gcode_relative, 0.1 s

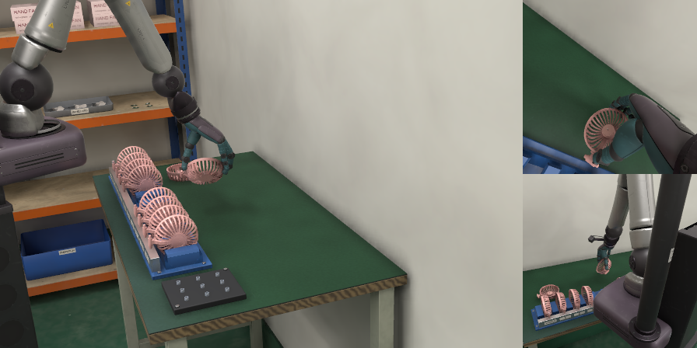R 414 -152 903, -18 8 -98, 90 -39 -20, 87, tips 15 -3 125, 21 100 125, 4 99 125, -12 94 122, -28 94 108. Base. Camera -436 -1461 1408, 58 74 -32, 77 -63 -5

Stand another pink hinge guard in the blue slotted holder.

G91 G1 X-6.9 Y4.2 Z1.2 A-2.1 B1.4 C1.0 S72.8
